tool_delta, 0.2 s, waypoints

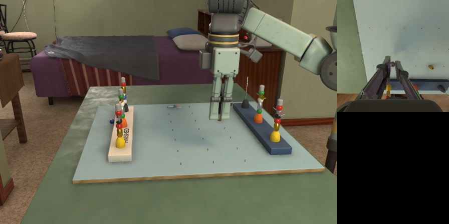R 114 254 655, -1 100 -1, -9 1 100, 12. Base. Camera 355, 0 37 93, 100 0 0

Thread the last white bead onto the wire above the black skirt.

R471544482499499500497 B500500500
